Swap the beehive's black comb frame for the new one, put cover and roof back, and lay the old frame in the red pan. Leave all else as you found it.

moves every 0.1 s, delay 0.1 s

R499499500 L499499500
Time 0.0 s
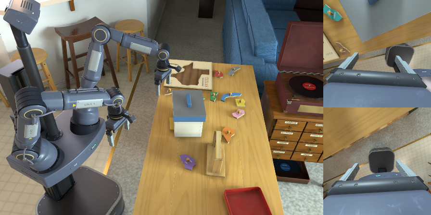C541 R450740475500600500451500413110e384658440 L502738564500600500451500413110e427657570

R499497500 L498497500
R498491500e500491500 L498490500e500491500
R498483499e500482500 L499482499e501482500
R499476499e500477500 L499475499e501478500
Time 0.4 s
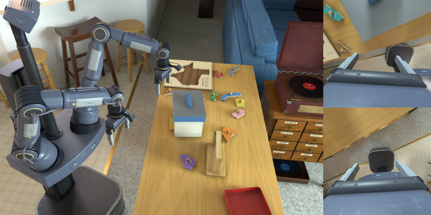C541 R450737475500600500451500413110e384657440 L502735564500600500451500413110e427655570

R499472499e499478500 L498472500e499478500
R499474500e499479500 L499474500e499479500
R498477500e500479500 L499477499e500479500
R499480500e501479500 L499479499e501479500
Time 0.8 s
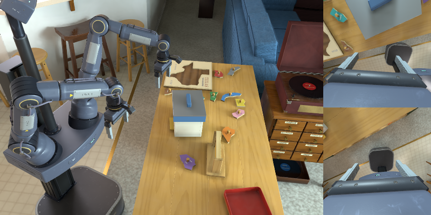C541 R450726475500600500451500413110e384647440 L502724564500600500451500413110e427646570

R499480500e501479500 L499480500e501479500
R499483500e502480500 L499484500e502480499
R498490499e502486499 L498490500e502485499
R498497499
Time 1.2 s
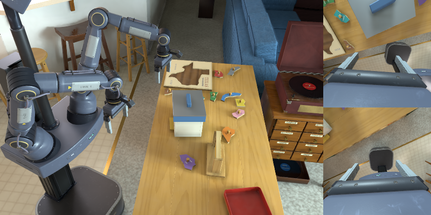C541 R451718475500600500451500413110e384638440 L503717564500600500451500413110e427637570

hold
hold
hold
hold
B501500504
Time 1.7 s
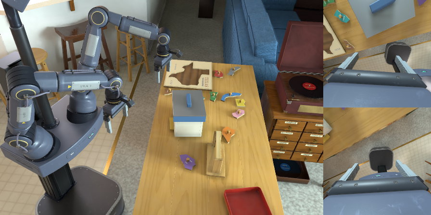C541 R450718475500600500451500413110e384637440 L502716564500600500451500413110e427635570

B504501512
B508502523
B512503535
B515504546
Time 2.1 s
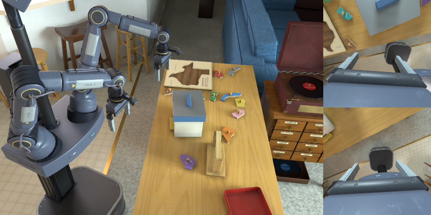C541 R454718479500600500455500411110e388637440 L502716570500600500455500411110e427635571

B518505554
B521507563
B523507570
B525508575
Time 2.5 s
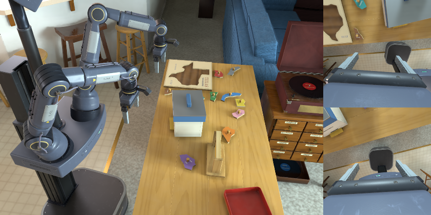C541 R467718493500600500471500404110e407637443 L498716591500600500471500404110e424635579

B525508577
B526508580
B526508580
B526508578
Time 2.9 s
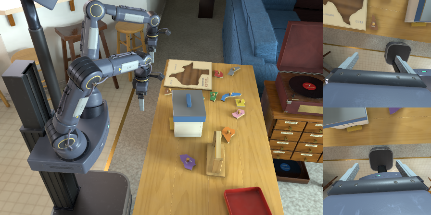C541 R479718516500600500494500400110e432637453 L487716618500600500494500400110e418635589

B525508575
B522507568
B520506561
B518505554
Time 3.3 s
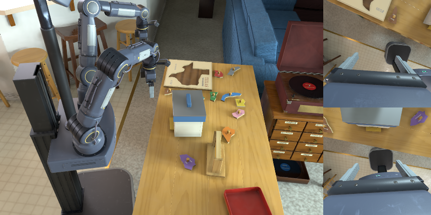C541 R486718539500600500516500401110e454637468 L471716641500600500516500401110e410635598

B515504546
B512503536
B508502524
B504501512
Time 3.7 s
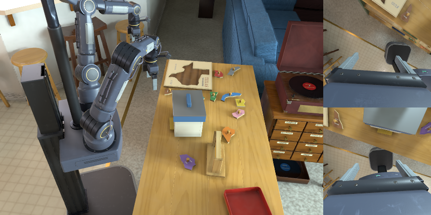C541 R487718553500600500528500404110e465637480 L460716652500600500528500404110e404635602

hold
hold
hold
hold
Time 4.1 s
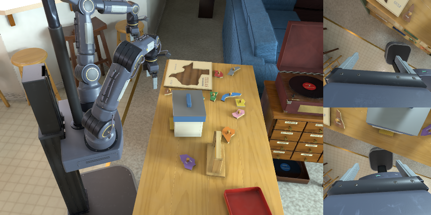C541 R487718554500600500529500404110e467637481 L459716653500600500529500404110e403635602

R503499498500497500460
R508499495500494500460
R515499493500489500460
R520498491500485500500
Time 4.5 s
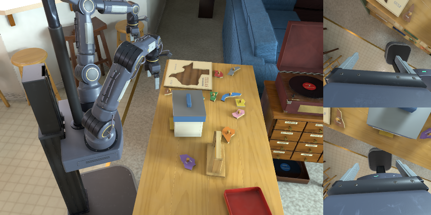C541 R490718553500600500535500406110e468637481 L459716653500600500529500404110e403635603

R523498490500483500500
R524498490500482500500
R525498490500481500460
R525498489501481500460
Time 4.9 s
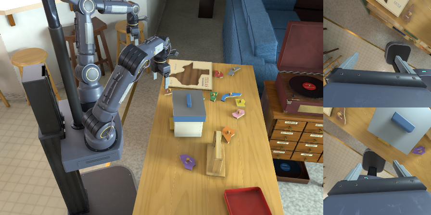C541 R501718549499600499561500421078e473640478 L459716653500600500529500404110e403635603

R526498489501481500463
R525497489500481499500
R525498489500481499500
R525498490500481500500
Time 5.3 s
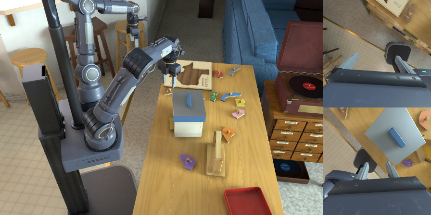C541 R512717545500600500581500441041e477642476 L459716653500600500529500404110e403635602

R525498490500481500500
R526498489500481500500
R525498489500482500500
R525498489500481499500
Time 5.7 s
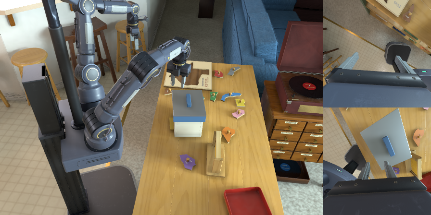C541 R522716541499600500593501462041e481645475 L459716653500600500529500404110e403635602

R525499490500481499500
R524502490500482500500
R521509491500484500500
R517516492500487500500
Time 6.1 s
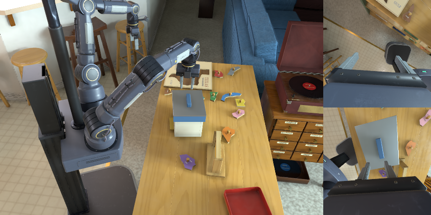C541 R533717537500600500599500489041e486649475 L459716653500600500529500404110e403635602

R509518495500493499500
R503517498501497499500
R499510499
R499503499500500500500
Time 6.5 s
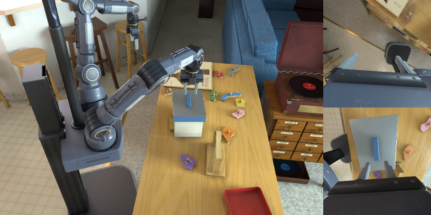C541 R537725536500600500600500499041e490652474 L459716653500600500529500404110e403635602

hold
hold
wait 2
R499499498
R498499498
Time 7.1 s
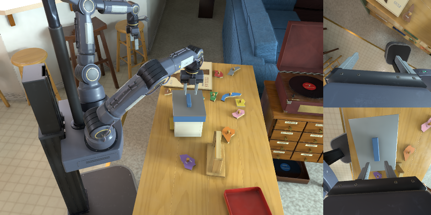C541 R537725536500600500600500499041e490652474 L459716653500600500529500404110e403635602

hold
R499499499
hold
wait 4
R499505503
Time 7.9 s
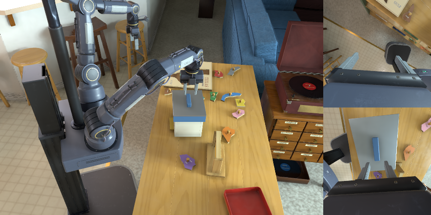C541 R537724536500600500600500499041e490652474 L459716653500600500529500404110e403635602

R499512508
R499520514
R499525516
R499528512
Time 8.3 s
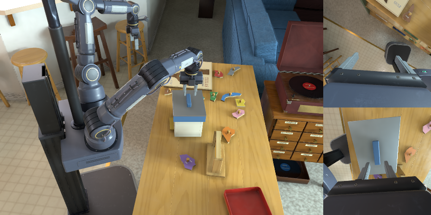C541 R536729539500600500600500499041e491654477 L459716653500600500529500404110e403635602

R499526506
R499522502
R499517500500500500460e507509500
R499510499500500500460
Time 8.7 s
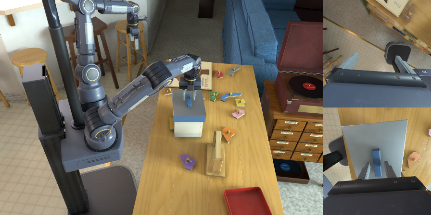C541 R536741543500600500600500499041e495659481 L459716653500600500529500404110e403635602

R499505499501500500460
R500501498
R500499498500500500470
hold
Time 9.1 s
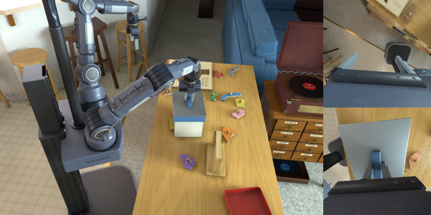C541 R536744543500600500600500499022e496660480 L459716653500600500529500404110e403635602

hold
hold
R499499499
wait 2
R499493499
R499486499
R499478499
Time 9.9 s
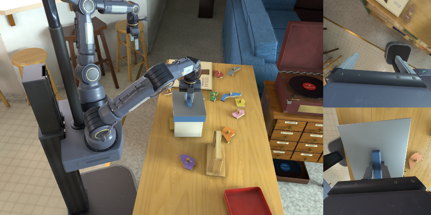C541 R537742543500600500600500499021e496659480 L459716653500600500529500404110e403635602

R499471499
R499460498
R498455495
R494461484500501500500
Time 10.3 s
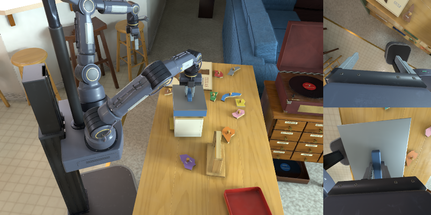C541 R536732543500600500600500499021e493656480 L459716653500600500529500404110e403635602

R489475470500502500500
R486487456500503500500
R483495449500503500500
R482499448500504500500
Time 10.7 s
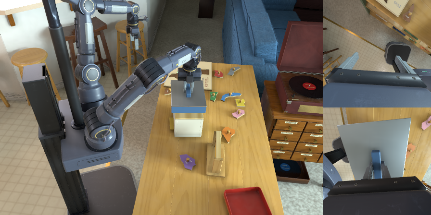C541 R532720529500600500600500496021e483647466 L459716653500600500529500404110e403635602

R482499447500504500500
R482502448500503500500
R482505448500503500500
R482508449499503501500
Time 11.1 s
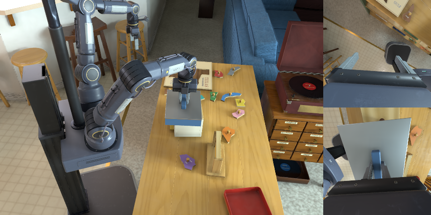C541 R525721510500600501600500491021e473641454 L459716653500600500529500404110e403635602

R482510449499503501500
R482513449500504500500
R483516449500504500500
R482518451500503500500
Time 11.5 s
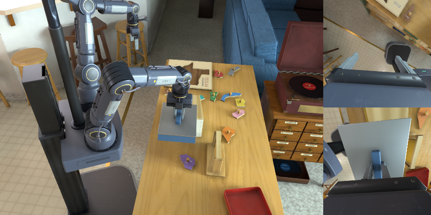C541 R517727485500600501599500486021e456636444 L459716653500600500529500404110e403635603

R483520452499503500500
R484520452499503500500
R483521451500504500500
R483520453500504500500
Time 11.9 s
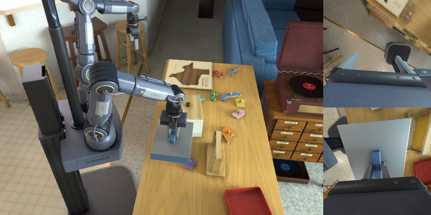C541 R511735467500600500598500482021e449635442 L459716653500600500529500404110e403635603

R483520453500503500500
R483520453499503500500
R483521453499503500500
R484526456500503500500
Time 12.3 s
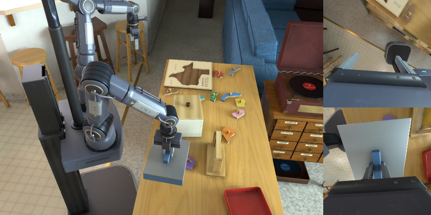C541 R504744447500600500597500477021e445634441 L459716652500600500529500404110e403635603

R487531463500503500500
R491539476
R496542491
R498539499
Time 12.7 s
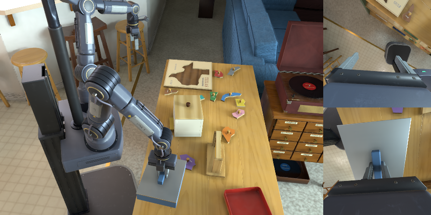C541 R499761431500600500596500473021e456640436 L459716652500600500529500404110e403635603

R499530500e524517487
R499521501
R499514500500500500521
R500507500
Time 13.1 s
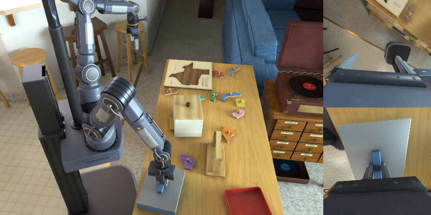C541 R499773431500600500596500473021e463644432 L459716652500600500529500404110e403635603

R500503500
hold
hold
hold
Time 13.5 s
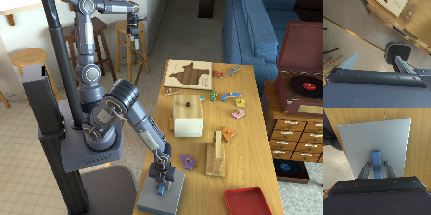C541 R499775431500600500596500474042e465646432 L459716652500600500529500404110e403635603

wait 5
R499499501
hold
R499500500
hold
R499498499
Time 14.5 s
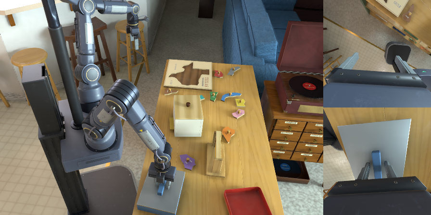C541 R499775432500600500596500474042e465646432 L459716652500600500529500404110e403635603

R499491500
R500481501
R500468503
R502460508
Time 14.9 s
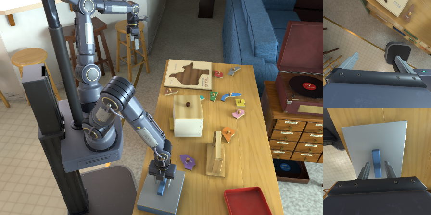C541 R499769432500600500596500473042e462643433 L459716652500600500529500404110e403635603

R507463523500498500500
R513472538500497500500
R516480546500497500500
R517483549500497500500
